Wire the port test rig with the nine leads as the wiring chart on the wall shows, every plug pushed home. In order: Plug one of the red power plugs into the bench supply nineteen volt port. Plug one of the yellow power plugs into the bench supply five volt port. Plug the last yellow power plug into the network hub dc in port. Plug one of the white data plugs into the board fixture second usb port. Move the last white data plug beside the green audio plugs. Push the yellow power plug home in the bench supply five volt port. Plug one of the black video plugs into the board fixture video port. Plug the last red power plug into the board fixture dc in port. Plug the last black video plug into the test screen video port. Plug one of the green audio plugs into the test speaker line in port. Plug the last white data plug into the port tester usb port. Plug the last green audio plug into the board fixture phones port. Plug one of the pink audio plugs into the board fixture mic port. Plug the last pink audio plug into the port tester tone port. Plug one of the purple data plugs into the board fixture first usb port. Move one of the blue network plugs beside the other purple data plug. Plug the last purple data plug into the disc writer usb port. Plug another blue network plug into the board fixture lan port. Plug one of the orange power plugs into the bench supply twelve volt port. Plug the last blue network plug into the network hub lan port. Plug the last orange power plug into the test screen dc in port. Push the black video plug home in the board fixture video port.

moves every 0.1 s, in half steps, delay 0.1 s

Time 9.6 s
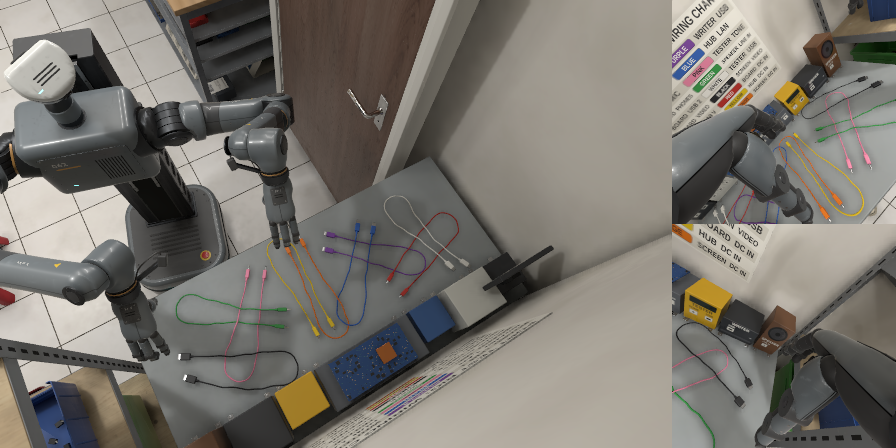C568 R417759285500600501526500404096t517487622i529606624m506607625r482607621e323728319 L482760351499600501473499596096t517513622i529394623m506393625r482393621e477771441

hold
R500496500 L500496500
R500488500e500488500 L500488500e500488500
R500476500e500474500 L500476500e500476500
R499464502e500464500 L497464501e500464500
R497454501e500460500 L497454501e501458498
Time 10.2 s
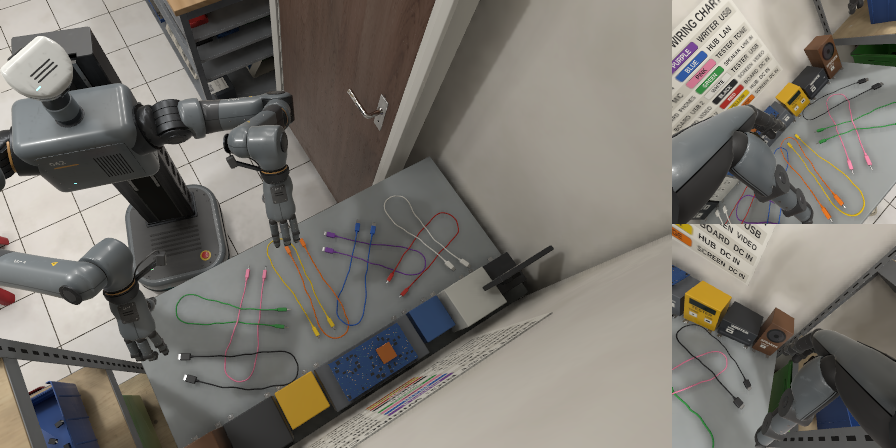C568 R417756285500600501526501404096t517487622i529606624m506607625r482607621e323725319 L482757350499600501473499596096t517513622i529394623m506393625r482393621e477768441

R498446499e501454503 L500446500e501450496
R500452500e501456503 L500452500e501454498
R502460501e500460500 L500460500e500460500
R500462500e500460500 L500462500e500460500
R500462500e500462500 L500462500e500462500
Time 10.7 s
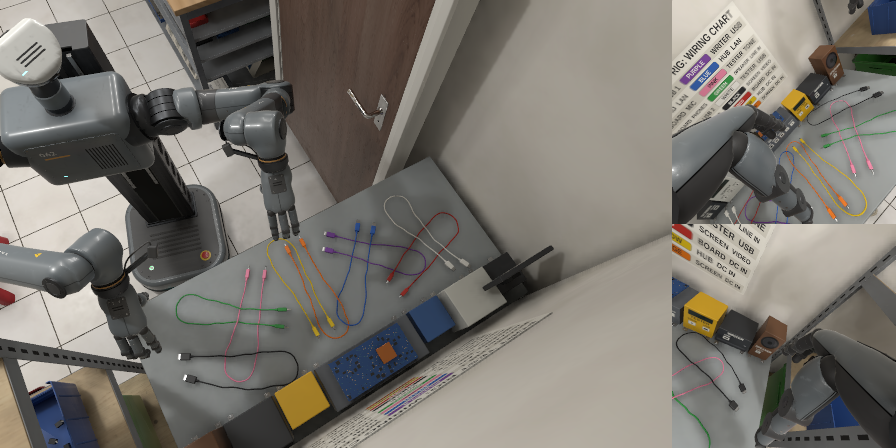C568 R417742285500600501527501404096t517487622i529606624m506607625r482607621e323713320 L482743351499600501473499596096t517513622i529394623m506393625r482393621e477756440

R500462500e500462500 L499462502e500462500
R500460500e500460500 L500458500e500460500
R497458501e498460499 L498458499e500460500
R497460501e498460499 L498460499e500460500
R500462500e500460500 L500462500e499462502
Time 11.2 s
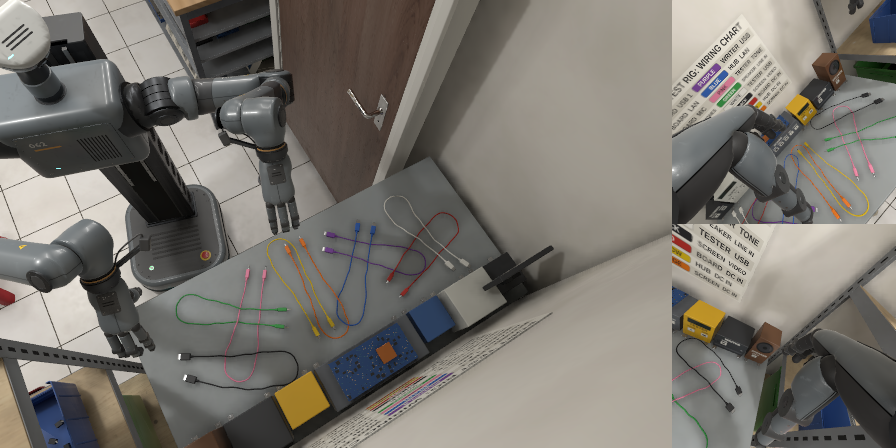C568 R417732285500600501527500404096t517487622i529606624m506607625r482607621e323702320 L482733351499600501473499596096t517513622i529394623m506393625r482393621e477744440

R500460500e500460500 L500462500e500462500
R500460500e500460500 L500460500e500460500
R500462500e500462500 L499460502e499460502
R500464500e500462500 L499462502e499462502
R500466500e499464497 L498468499e499466502
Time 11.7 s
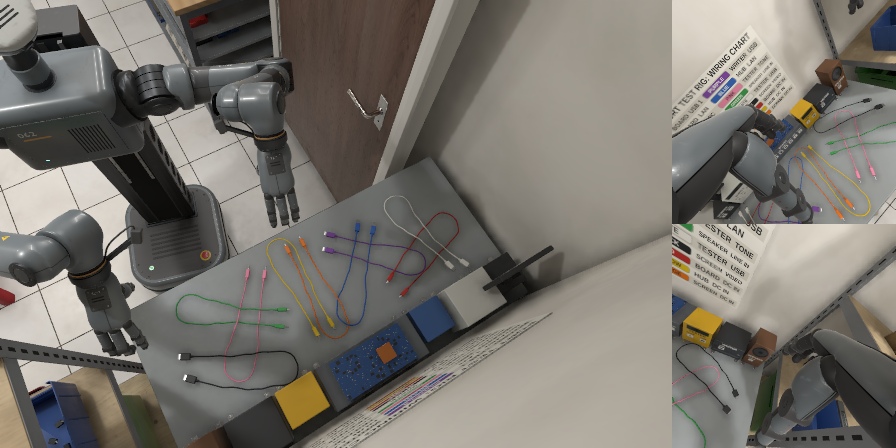C568 R417721285500600501526500404096t517487622i529606624m506607625r482607621e323691320 L482721351499600501473499596096t517513622i529394623m506393625r482393621e477733441

R500474500e497468497 L500476500e497472503
R500488500e501482498 L500488500
hold
hold
hold
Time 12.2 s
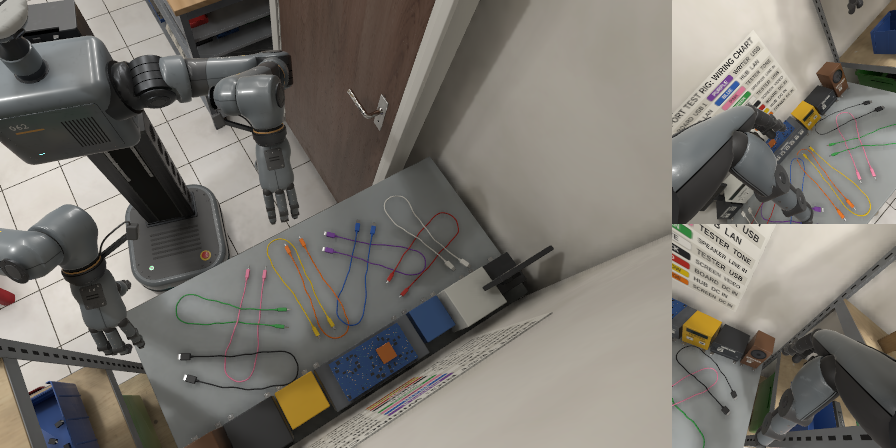C568 R417716285500600501526500404096t517487622i529606623m506607625r482607621e323685319 L482717351499600501473499596096t517513622i529394623m506393625r482393621e477728441

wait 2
Lm500502500
Lm500519499r501511501
L500498500m500544486r504542495
Li500501500m500556464r505563468
Lm500543457r504552450
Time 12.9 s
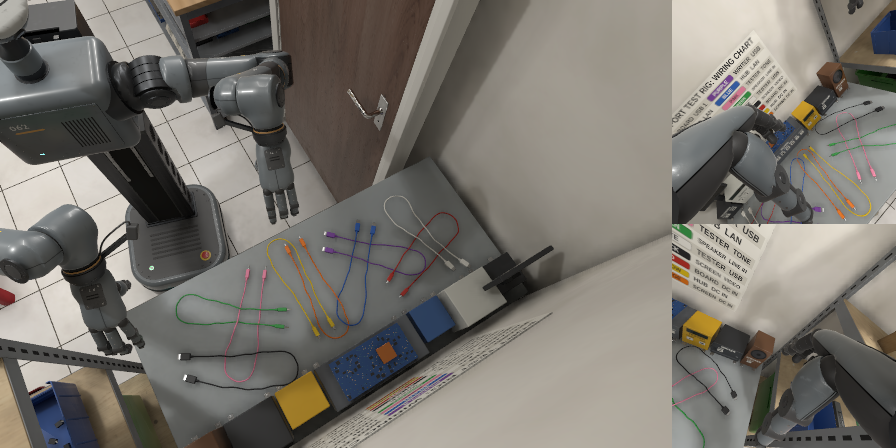C568 R417716285500600501526500404096t517487622i529606624m506607625r482607621e323685319 L482717351499600501473499596096t517513622i529394623m506405624r483400622e477728441

Lm500519468r501525456
Lm500505486r500505478
Lm500501494r500501493
Lm500500495r500500495
Rm500498500
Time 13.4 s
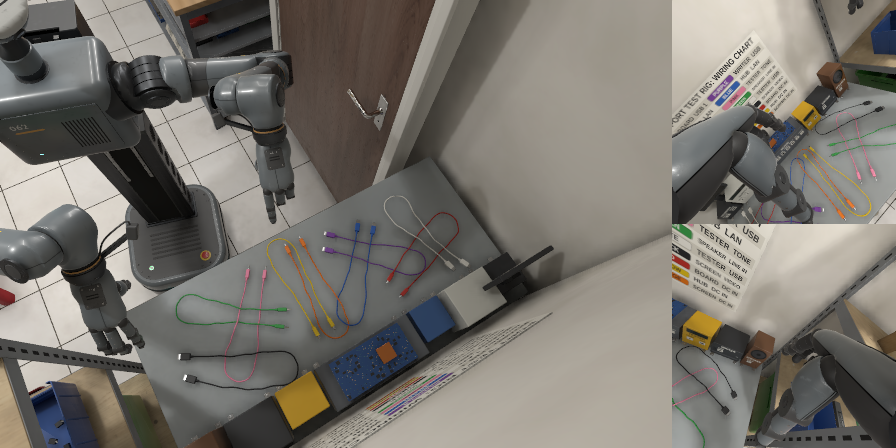C568 R417716285500600501526500404096t517487622i529606624m506607625r482607621e323685319 L482717351499600501473499596071t517513622i529395624m506456579r487460571e477728441

Rm500481499r501490501 Lm500500498r500499497
Rm500456486r504458495
Ri500499500m500444464r505437468
Rm500457457r504448448
Rm500481468r501475453
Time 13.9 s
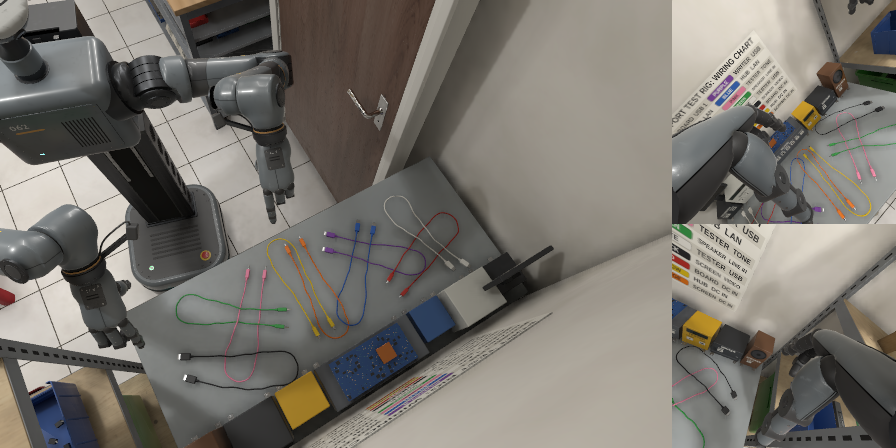C568 R417716285500600501526500404080t517487622i529606624m506563611r486565615e323685319 L482717351499600501473499596071t517513622i529395624m506456575r487460567e477728441

Rm500495486
Rm500498494r500500492
Rm500500495
L500502500
L506514500502496501500
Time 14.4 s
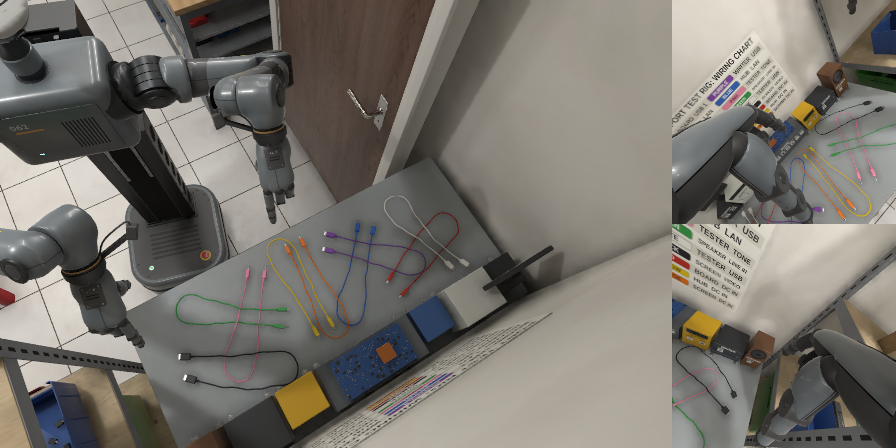C568 R417716285500600501526500404070t517487622i529605624m506543577r487540567e323685319 L482717351499600501473499596071t517513622i529395624m506456575r487460567e477728441

L516532498503492503500e497522503
L525554497503486503500e493542495
R500500500 L531576497507482505500e489554500
L529596496508478507500e484564498
L522614493508476507500e476576495
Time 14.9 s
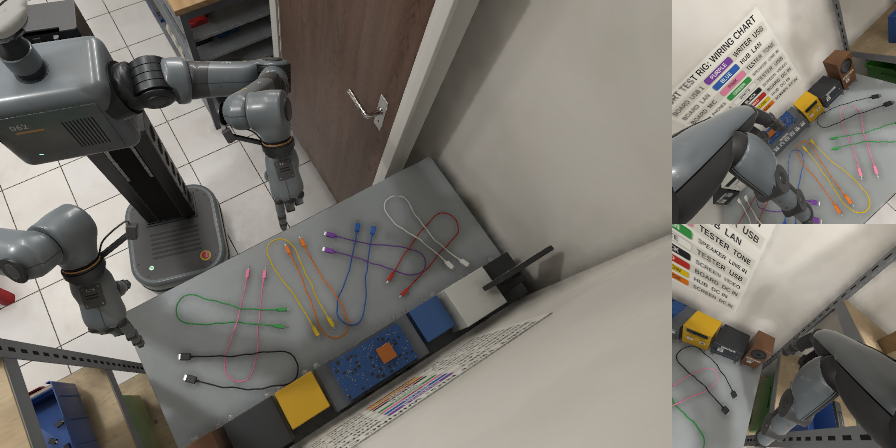C568 R417716285500600501526500404071t517487622i529605624m506544575r487540567e323685319 L487728350496600504463495593071t517513622i529395623m506456575r487460567e475735441

L508630490510476506500e467586491
L490640487513478505500e458592486
L468644483511480504500e447596482
L443638476509482504500e436596477
L418628468507486503500e425592471
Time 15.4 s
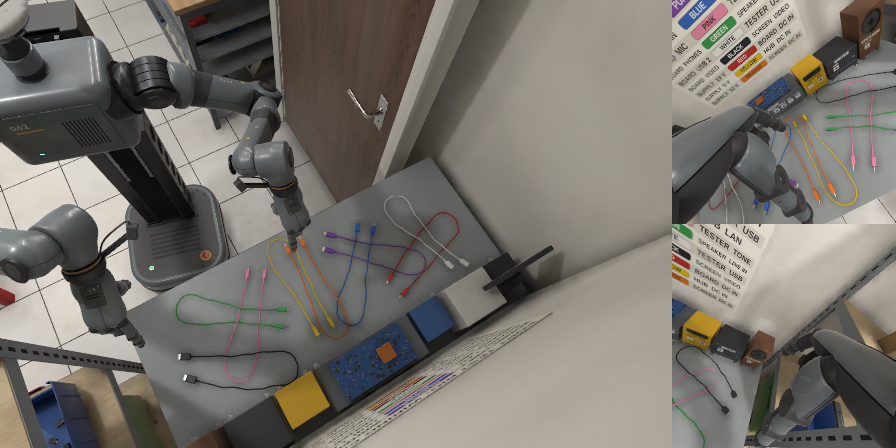C568 R417716285500600501526500404071t517487622i529605624m506544575r487540567e323685319 L487765348487598512445483582071t517513622i529395623m506456575r487460567e465759438

L397610462506490502500e418584468
L378586459499492502500e412576466
L367560457496494500500e407568464
L364534458491496501500e405556463
L366510459489498502500e407542464
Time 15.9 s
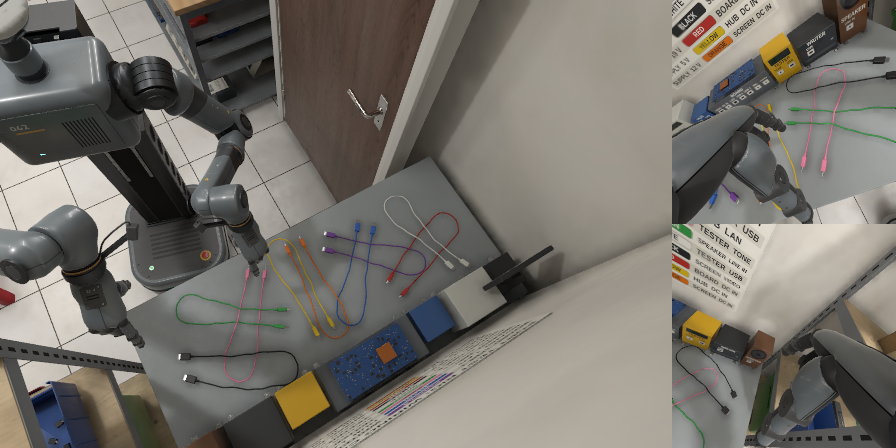C568 R417716285500600501526501404071t517487622i529605624m506544575r487540567e323685319 L457792338484598513438480576071t517513622i529395623m506456575r487460567e442782429

L373492464487498501500e411532464
L386478469484498502500e418524468
L402468475484498502500e429516473
L419466482486498503500e440508477
L438470489488498504500e453504482
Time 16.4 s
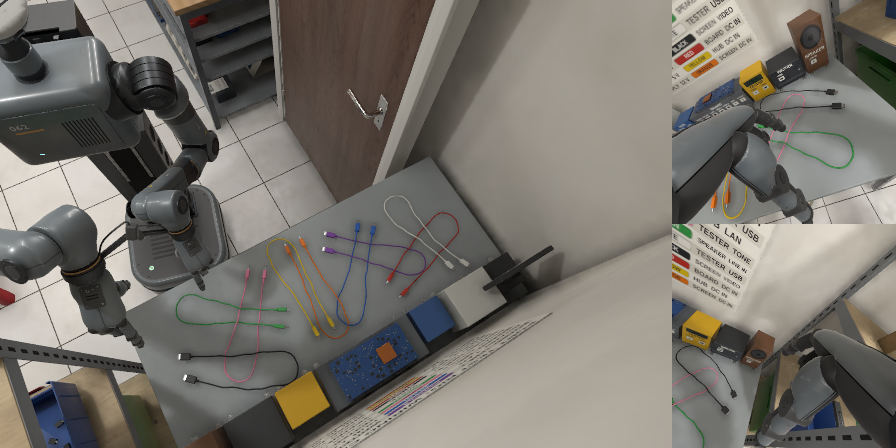C568 R417716285500600501526501404071t517487622i529605624m506544575r487540567e323685319 L424789327482598499436489576071t517513622i529395623m506456575r487460567e419790420

L458476492492498503500e468502488
L478486496e483500494
Le494500498
L500500500500500500500
hold
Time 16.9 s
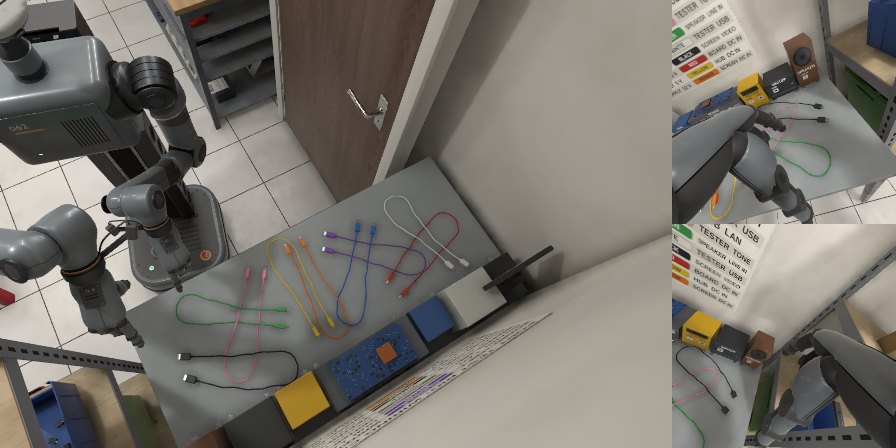C568 R417716285500600501526500404071t517487622i529605624m506544575r487540567e323684319 L414783325481598493435493576071t517513622i529395623m506456575r487460567e412790417

hold
hold
B500500504
B500500509
B500500517
B500500523
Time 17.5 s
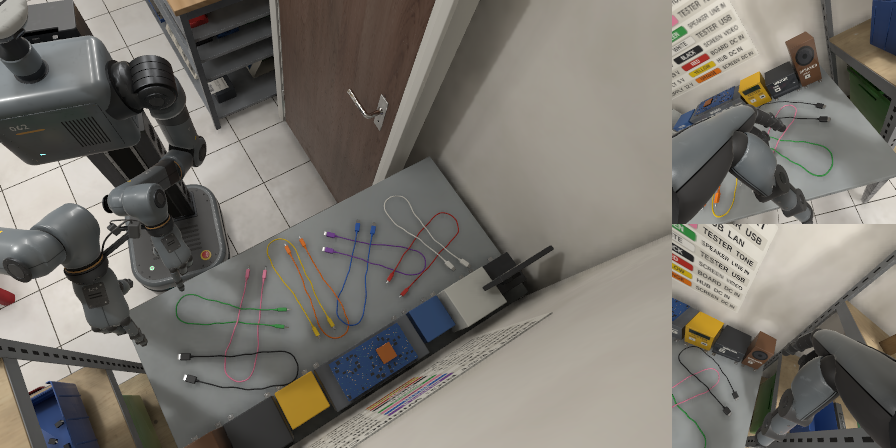C568 R419716286500600501528500404071t517487622i529605624m506544575r487540567e324684319 L415783326481598493434493575071t517513622i529395623m506456575r487460567e412790418

R503500503 L503500503 B500500530
B500500535
B500500540
B500500545
R502500501 L500500500 B500500550
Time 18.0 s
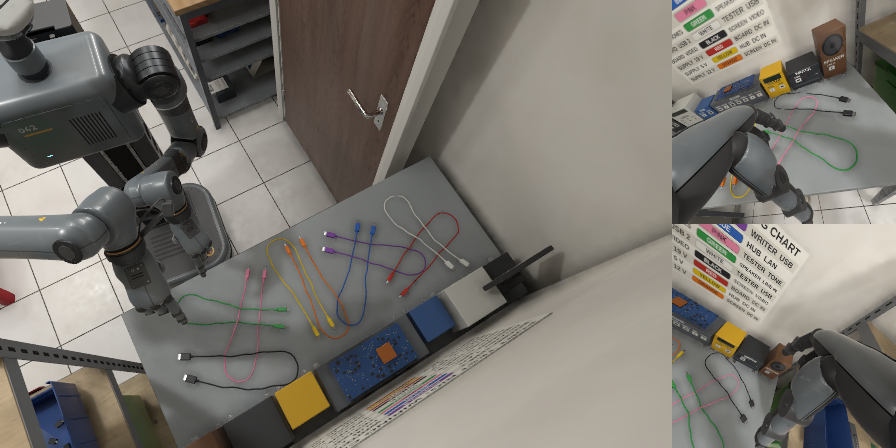C568 R436716297500600501540500408071t517487622i529605624m506544575r487540567e336684317 L427783336482598490425493566071t517513622i529395623m506456575r487460567e412790425

B500500556
B500500560
B500500565
B500500569
R499498502 B500500572
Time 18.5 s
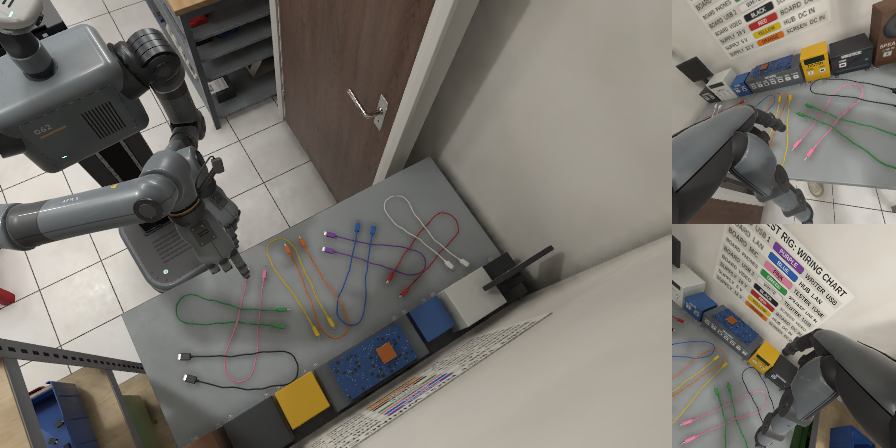C568 R462716319500600501560501420071t517487622i529605624m506544575r487540567e359684316 L444783355485598486412493547071t517513622i529395623m506456575r487460567e409790438

B500500575
L499500502 B500500578
B500500581
R501500503 B500500582
B500500584
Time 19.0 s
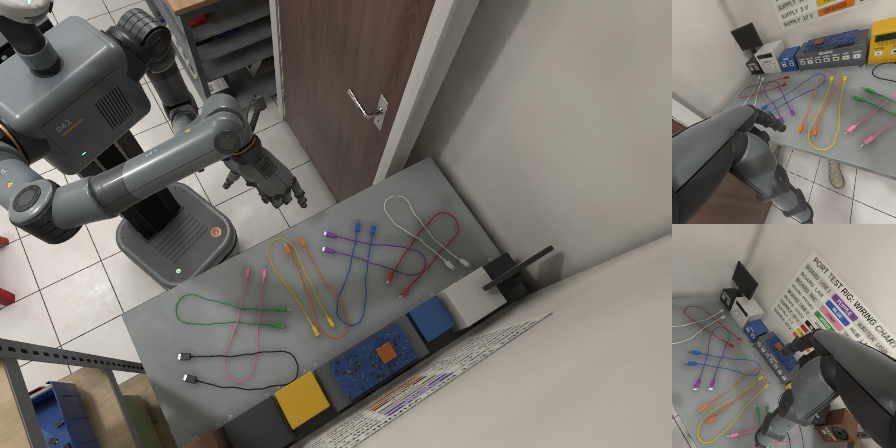C568 R487716356500600501581501441071t517487622i529605624m506544575r487540567e389684323 L459784385489598482402493519071t517513622i529395623m506456575r487460567e401790454

B500500585
B500500586
L499498502 B500500584
B500500584
B500500583
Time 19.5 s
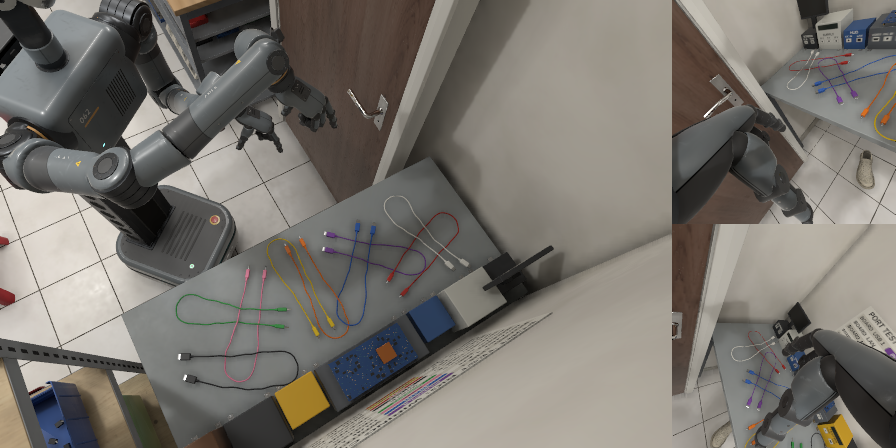C568 R500716403500600501595501469071t517487622i529605624m506544575r487540567e418684341 L465783422495598480401493487071t517513622i529395623m506456575r487460567e388790469

B500500582
B500500579
B500500577
B500500575
B500500571
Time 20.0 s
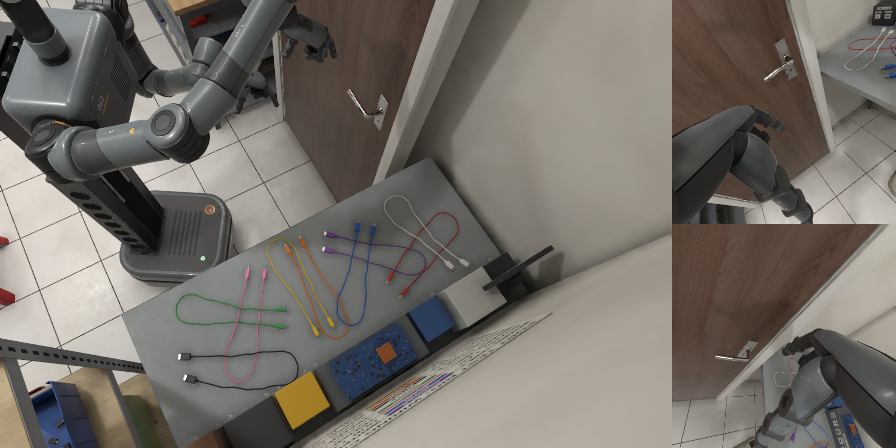C568 R498716449499600500600501499071t517487622i529605624m506544575r487540567e439684365 L459783456502598479409493458071t517513622i529395623m506456575r487460567e371790478

B500500567
R499500497 L501500498 B500500563
B500500558
B500500552
B500500548
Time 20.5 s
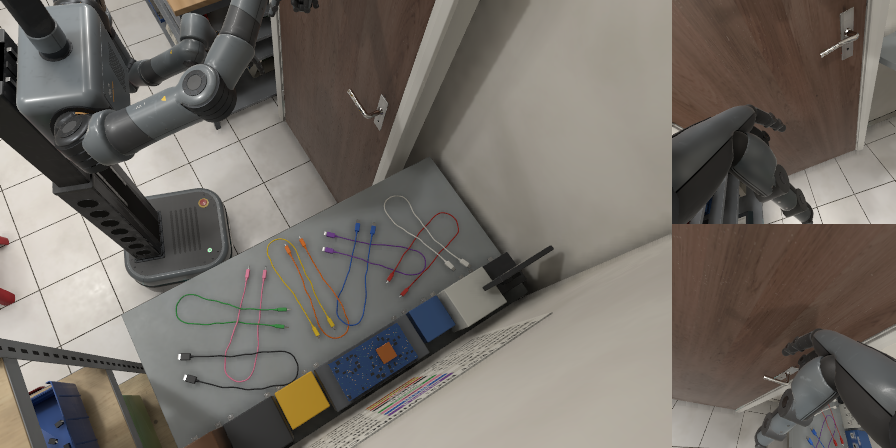C568 R487716484499600500597500524071t517487622i529605624m506544575r487540567e450684389 L447783482507598480422493438071t517513622i529395623m506456575r487460567e356790482

R501498498 B500500543
B500500537
B500500531
L501500498 B500500525
R501500496 B500500519
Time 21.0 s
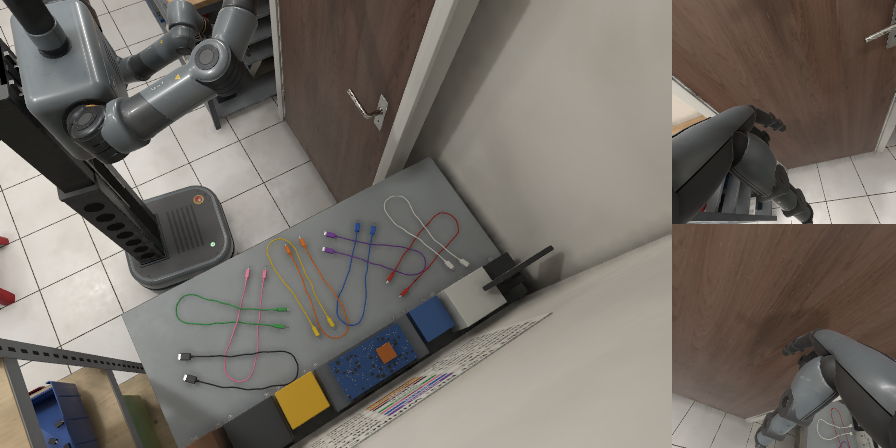C568 R476716503499600500593500538071t517487622i529605624m506544575r487540567e453684405 L437783495509598481432493427071t517513622i529395623m506456575r487460567e347790482

B500500513
R501500496 L501500496 B500500507
hold
hold
hold
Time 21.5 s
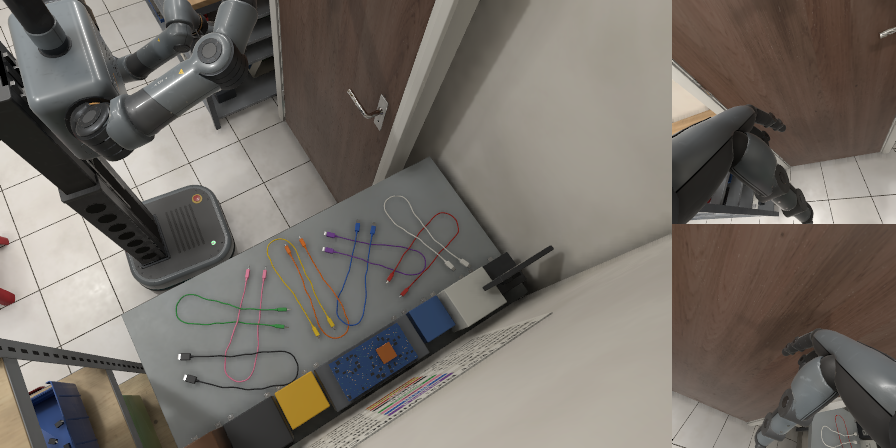C568 R473716507499600500591500541071t517487622i529605624m506544575r487540567e454684409 L434784498510598482435493424071t517513622i529395623m506456575r487460567e344790481

hold
R498506499
R500518496499498502500
R499530491498498506500e514526492
R499542487498498506500e519538490
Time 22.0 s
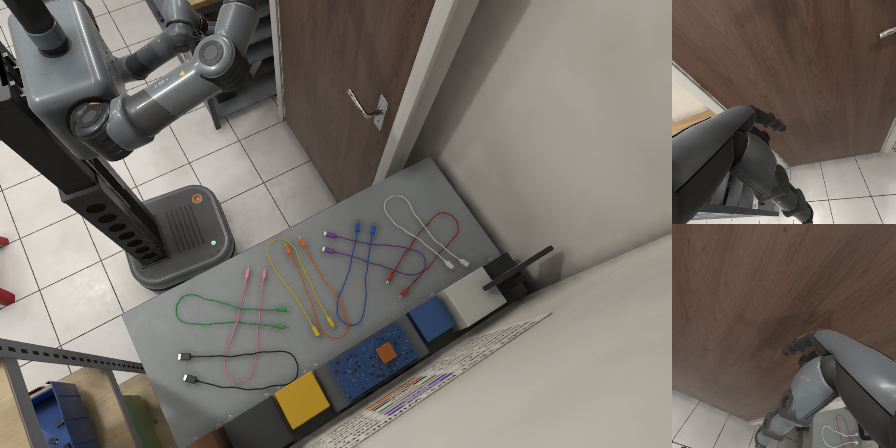C568 R473719506498600500591502541071t517487622i529605624m506544575r487540567e455685408 L434783497510598482435493425071t517513622i529395623m506456575r487460567e344790481

R495552485499498508500e520544486
R495558481498498510500e522552483
R492564476499496508500e524562477
R489570472501496509500e523570473
R489572468502498511500e520578469
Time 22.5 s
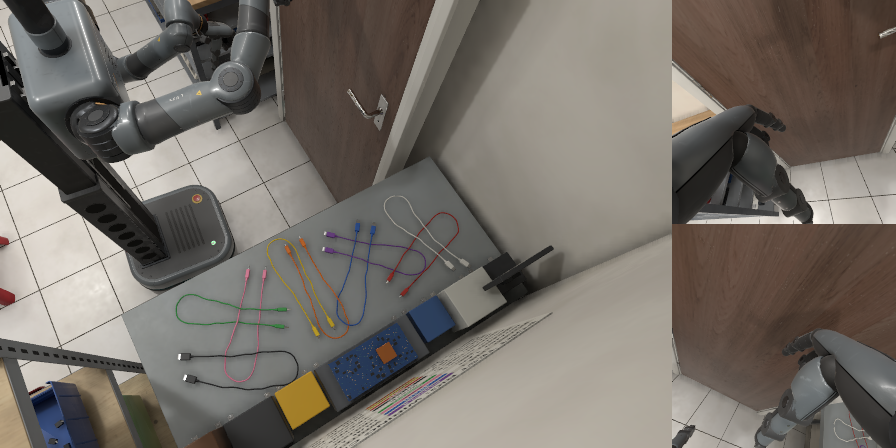C568 R472734501491600499589509544071t517487622i529605624m506544575r487540567e461699404 L435783497510598482435493425071t517513622i529395623m506456575r487460567e344790482

R490572464502500511500e515584461
R489572457505502510500e511590455
R488570453505502510500e505594448
R490566449505504508500e497592445
R492562443508508507500e489590444
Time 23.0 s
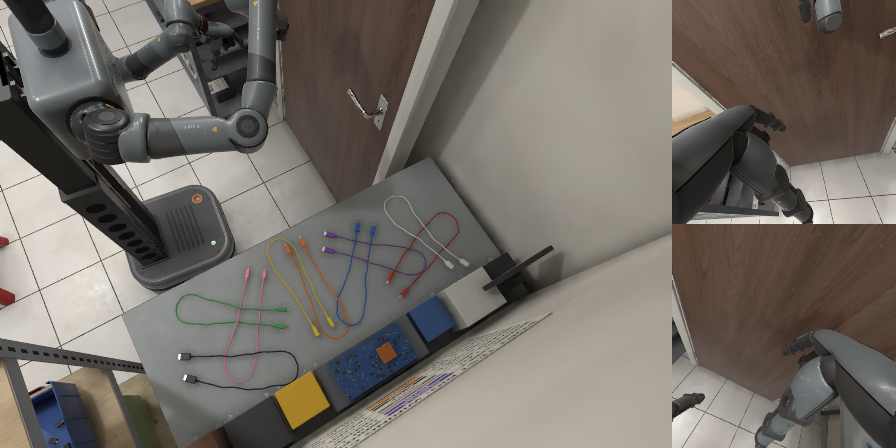C568 R469754489481598503589516544071t517487622i529605624m506544575r487540567e464722392 L435784497510598482435493425071t517513622i529395623m506456575r487460567e344790481

R491558439509510505500e481590439
R494556433507512505500e471590435
R495552429507516503500e463584434
R496546428506518500500e457576434
R497542426504518500500e452570434
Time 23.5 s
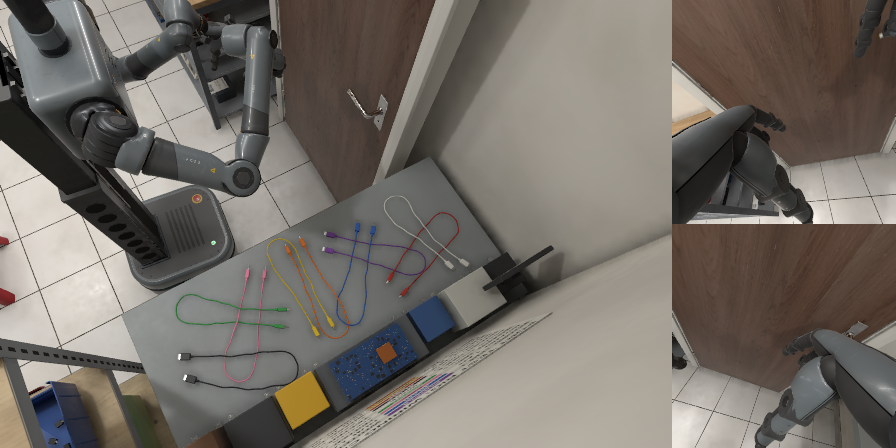C568 R467769472479597513593516534071t517487622i529605624m506544575r487540567e458747374 L435784497510598482435493425071t517513622i529395623m506456575r487460567e344790481

R497538426503520499500e449560437
R495534425501520496500e447552439
R494530427501518496500e444542440
R493526429500518496500e446534447
R494520433498518495500e450528453
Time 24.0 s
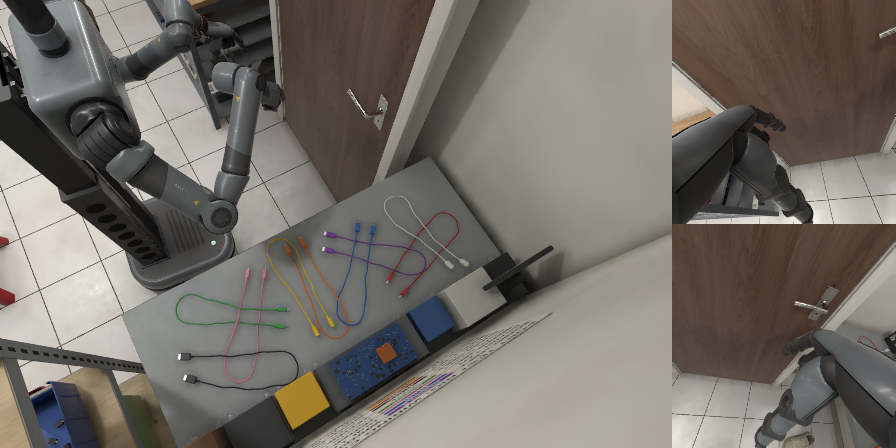C568 R466779451484597520598512517071t517487622i529605624m506544575r487540567e443763356 L435783497510598482435493425071t517513622i529395623m506456575r487460567e344791482

R493516441498516495500e453522460
R493514450497514497500e458516464
R493510457497512497500e464510471
R492508465497510497500e471506476
R495506474497508497500e480504484
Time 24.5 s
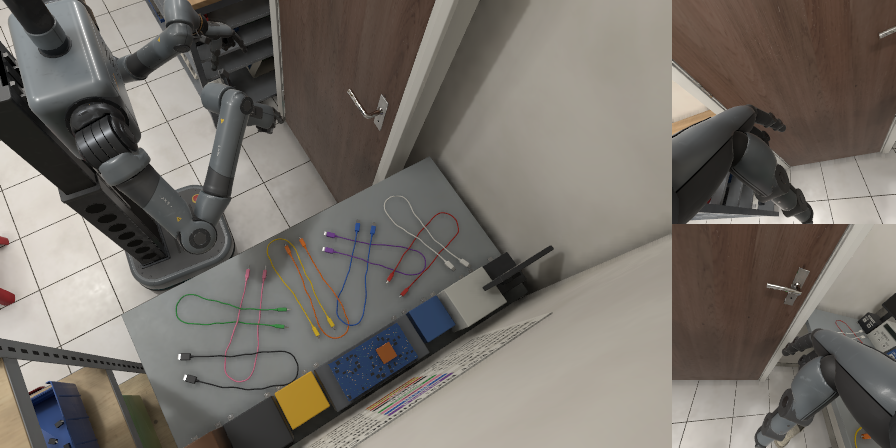C568 R464783437491598520600508503071t517487622i529605624m506544575r487540567e430769345 L435783497510598482435493425071t517513622i529395623m506456575r487460567e344790481

R498504484e489504489
hold
R500500500
hold
hold
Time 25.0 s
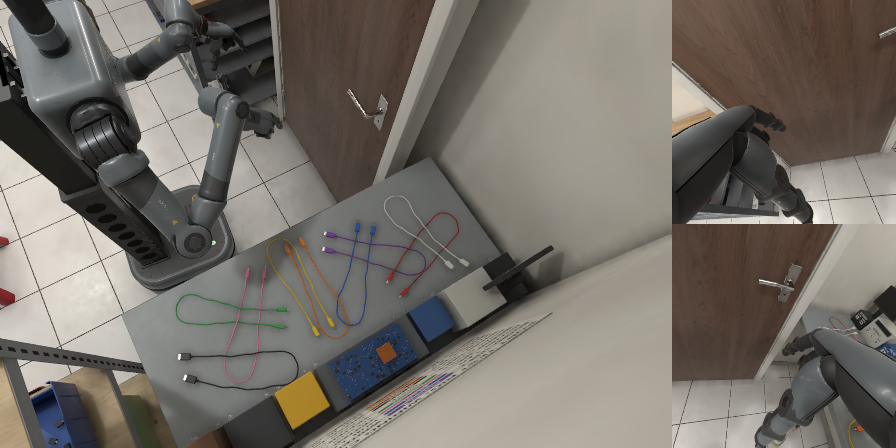C568 R464783434493598520600507500071t517487622i529605624m506544575r487540567e427770342 L435784497510598482435493425071t517513622i529395623m506456575r487460567e344791482

R499500497 B502500501
B511500501
B525500500
B539500500
R512506507 B548500500
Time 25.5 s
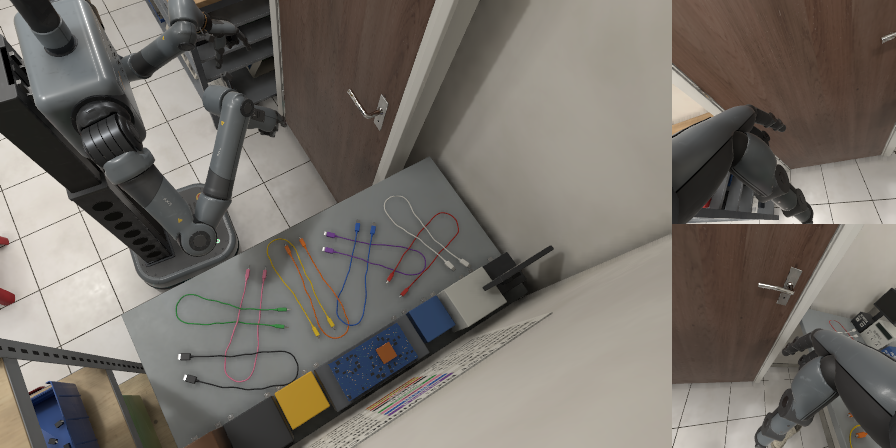C568 R469783436494598520600506500071t517487622i529605624m506544575r487540567e432769344 L440783500511598482435493424071t517513622i529395623m506456575r487460567e349791484

B549500500
B542500500
B529500500
B513500499
B503500496
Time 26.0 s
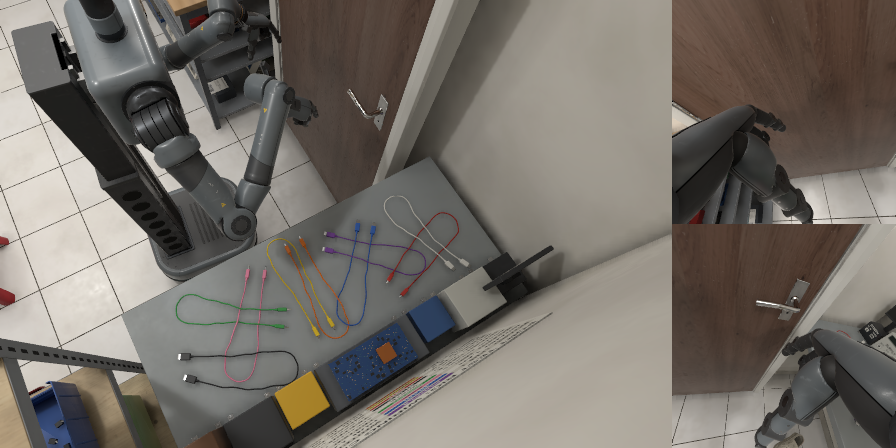C568 R491784446492598519600508500071t517487622i529605624m506544575r487540567e453769354 L462784510509598482435492424071t517513622i529395623m506456575r487460567e370791493

B502500490
B506500481
B509500473
R508504501 B512500467
R503502497500502500500 B514499461
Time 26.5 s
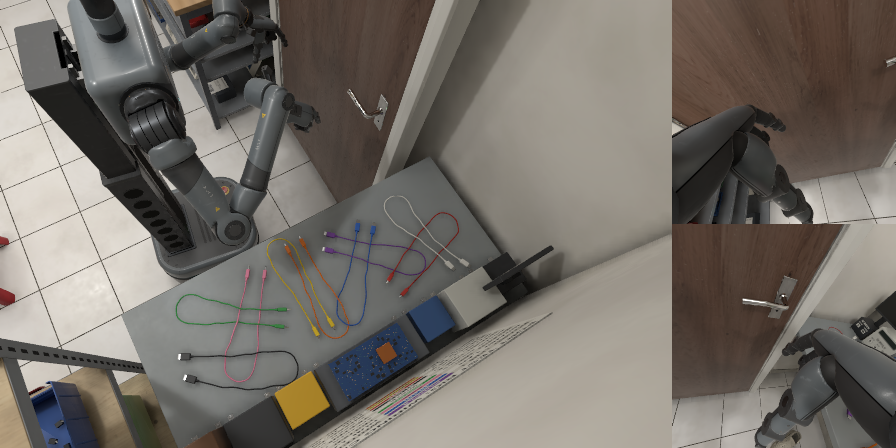C568 R493783440494598520600507494071t517487622i529605624m506544575r487540567e452769351 L468784505509598481430493429071t517513622i529395623m506456575r487460567e375791495

L499498497 B516499454
B518499449
L501500498 B520499444
B522499439
B525498433
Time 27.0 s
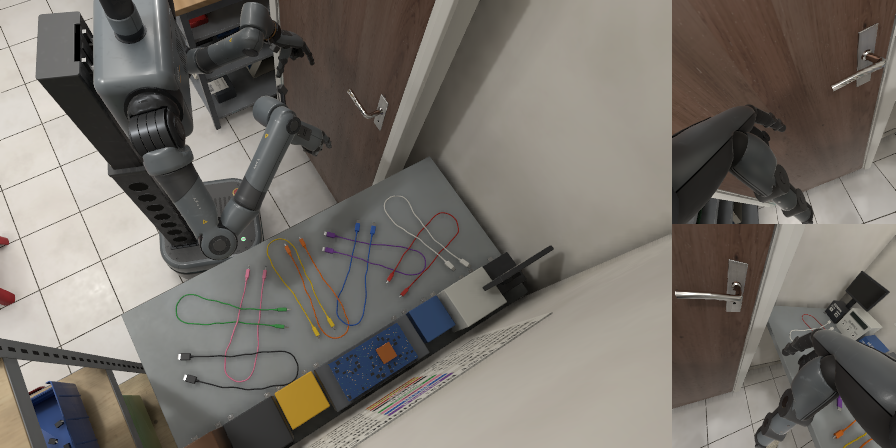C568 R501783423498598521597507477071t517487622i529605624m506544575r487540567e445769342 L487783491506598480419493441071t517513622i529395623m506456575r487460567e396791497

L501500498 B526498429
B527498426
R499500497 B527498425
B528498422
B530498419
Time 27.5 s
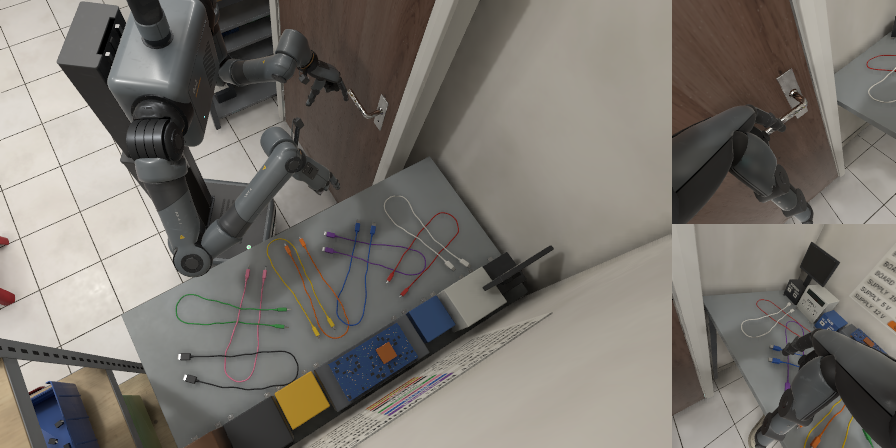C568 R507784389504598520585507448071t517487622i529605624m506544575r487540567e431769331 L515784459499598479405493469071t517513622i529395623m506456575r487460567e426791493

L501500498 B530497418
R501500498 B530497417
B530497419
B529497421
B528497422
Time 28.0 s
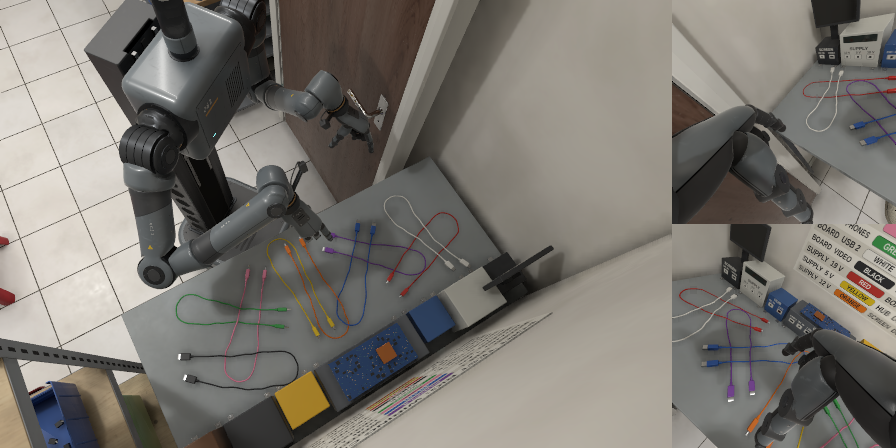C568 R503783354510598518565507424071t517487622i529605624m506544575r487540567e412769323 L533784418493598481400493500071t517513622i529395623m506456575r487460567e459791478

B528498424
B527498427
B526498429
B525498432
B523498438
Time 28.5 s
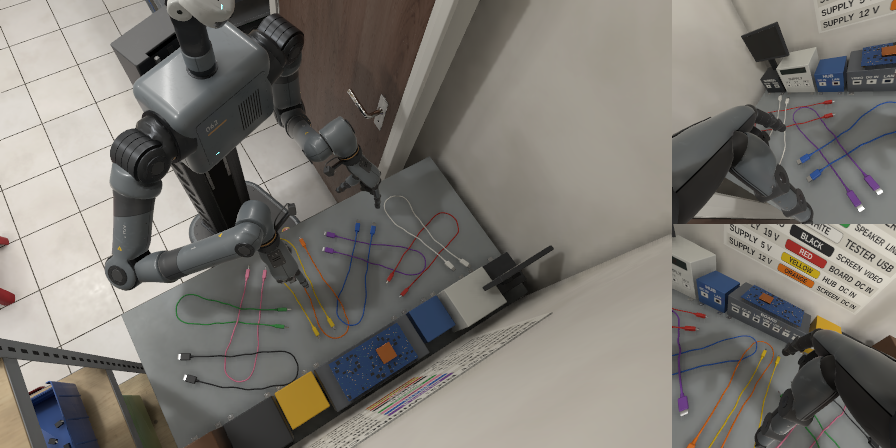C568 R490783326515598514540507409071t517487622i529605624m506544575r487540567e394769321 L537784378487598484404493529071t517513622i529395623m506456575r487460567e484791456

B520498443
B518498449
L499498504 B517498455
B515499461
R502500501 B512499467
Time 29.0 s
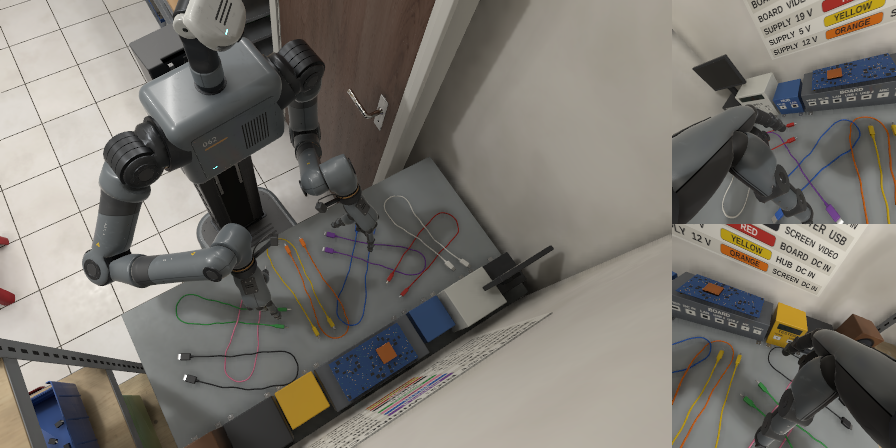C568 R476783308518598511521507402071t517487622i529605624m506544575r487540567e380769324 L533783350485598486412493547071t517513622i529395623m506456575r487460567e497791436

L501500503 B509499473
B507499479
B504499486
R501498503 L501500503
hold
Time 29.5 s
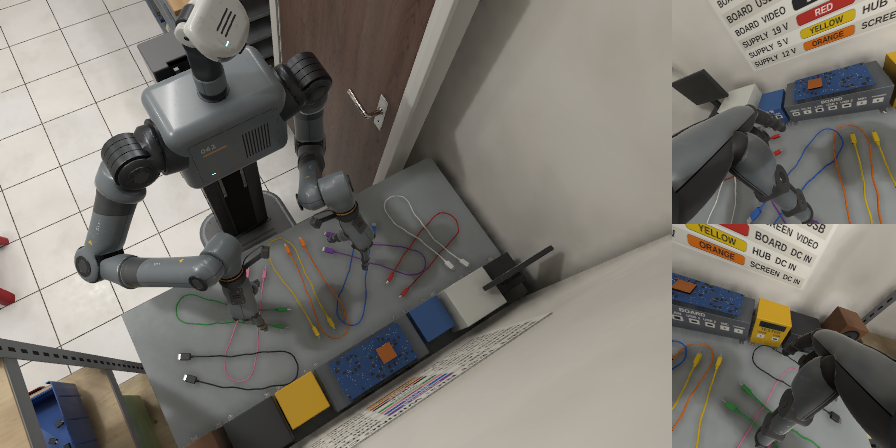C568 R471783302518598510513507401071t517487622i529605624m506544575r487540567e375769325 L530784340484598488416493554071t517513622i529395623m506456575r487460567e501791427

hold
hold
hold
Rt500502501i499494502 L522516498497500501500t500498501i499506502e526498516 B500500500
Rt500507502i499487502 L545532494496498505500t500493502i499513502e553494535
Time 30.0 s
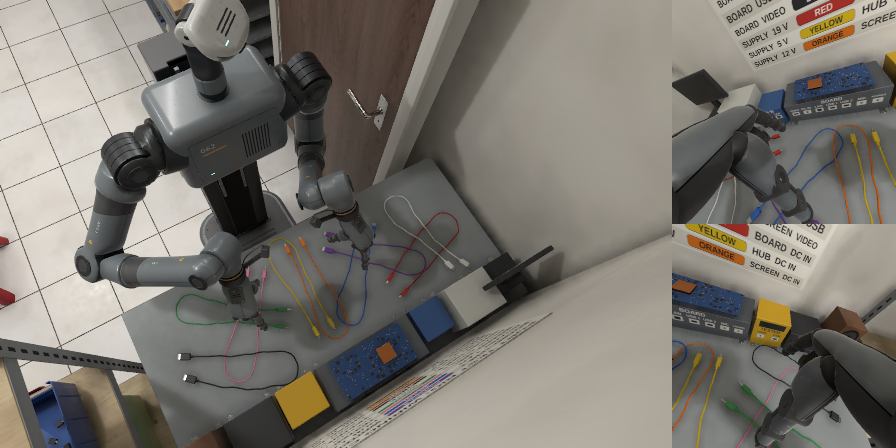C568 R470783302518598509513507401071t517487622i529605624m506544575r487540567e375769325 L530784340483598487416493554071t517513622i529395624m506456575r487460567e501791427

Rt500511502i499484499 L564542495495498507500t500489502i499516499e554490538
Rt500510501i499489497 L576548493493498506500t500490501i499511497e532494529
Rt500511499i499491491 L583554491494498504500t500489498i499509490
Rt500510493i499489485 L583556489494496504500t500490493i499511485
Rt500511488i499489487 L586558488492496503500t500489488i499511488
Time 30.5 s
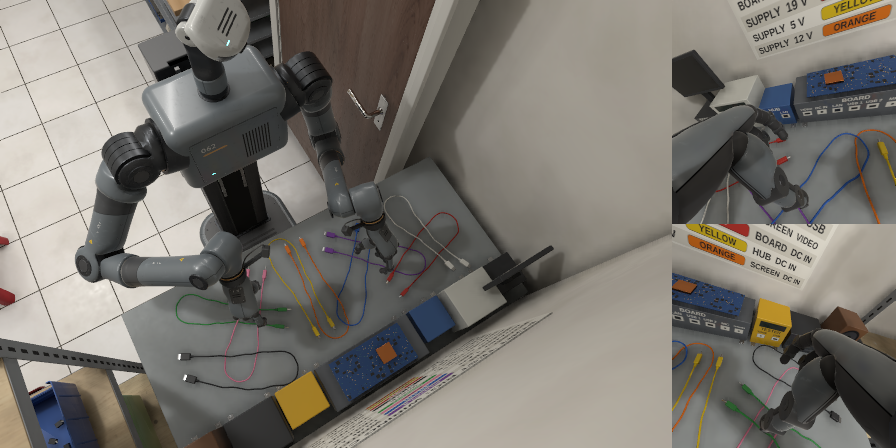C568 R471783303518598509513507401046t517502623i527584619m506544575r487540567e375770325 L549797338478596483416490553045t517498623i527416619m506456575r487460567e512789435

Rt500511485i499490492 L590560490492498503500t500488486i499510493
Rt500511489i499490498 L589560491494498504500t500489490i499510499
Rt500511494i500495500 L585558490494496504500t500489495i499511500
Rt500510498i500495500 L576552491492496503500t500490498i500505500
Rt500504500 L567546492493498502500i500501499
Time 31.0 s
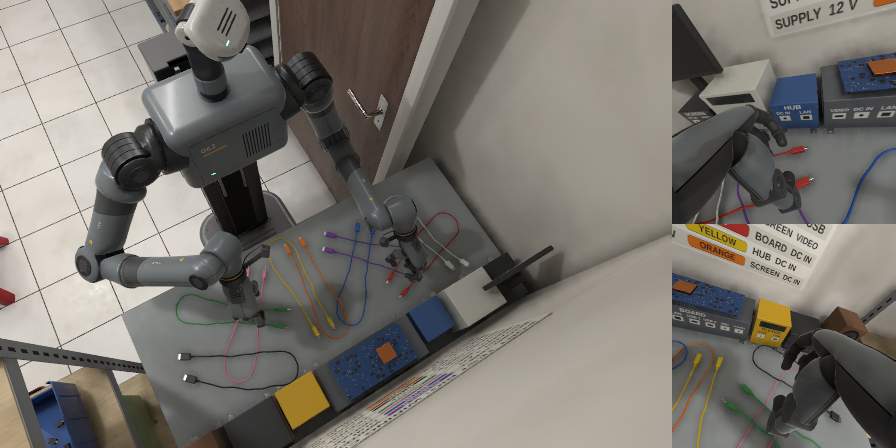C568 R471783302518598509513507401021t517520607i526569609m506544575r487540567e375770325 L573813335474594477415489551019t517480608i526433609m506456575r487460567e518788433

L556538494495498502500t501495498i500506497m500500499r500500499
Rt500501500 L545530496494498504500t500503500i500502500m500500501r500501500
Rt500502500 L527516497t500499500m500500501r500500501
L509506499498498499500t499498501m500500501r500500501
Rt500503499i499495499m500500499r500500499 L500500500t500496500
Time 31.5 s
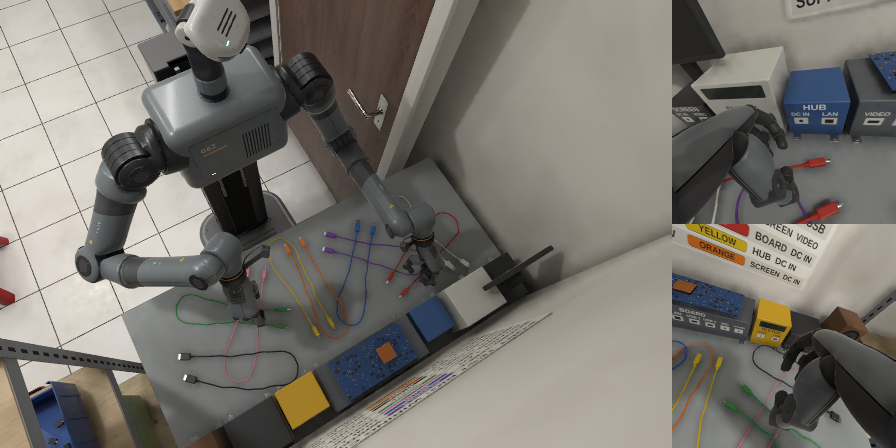C568 R471783302518598509513507401015t517524608i526567609m506544575r487540567e375770325 L584821334472592473415489551014t517476607i525436609m506456575r487460567e523786430

Rt500501500i500500501m500499500r500500499 Lt501493498i500507497m500500498r500500499
Rt501504499i500497499m500500499 Lt500499500i500499500m500500499
Rt500500501i500502501m500500501r500500501 Li500498500
Rr500500501 L494506493m500500501
L486518482r500500501
